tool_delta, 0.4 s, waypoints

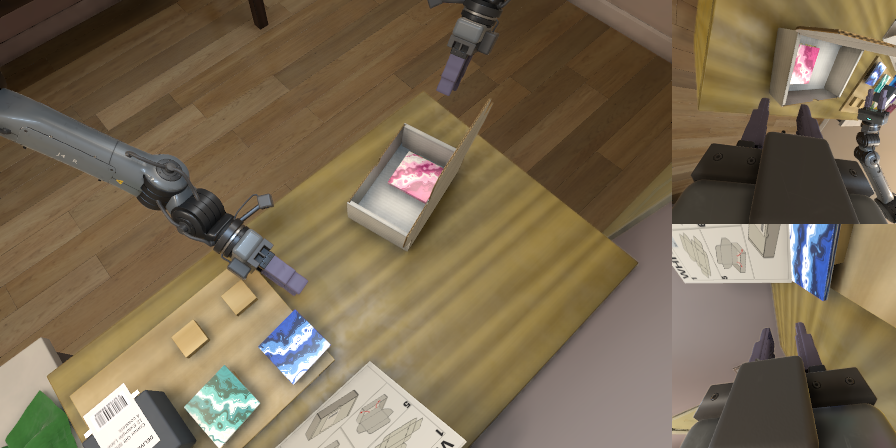R -98 714 201, 78 36 -51, -31 93 19, 32. L 200 655 590, -29 85 -45, -46 -53 -71, 40. Base. Camera 814, -3 91 41, 100 4 0

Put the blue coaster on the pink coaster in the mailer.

R521532504502519508500 L500500500 B500500500
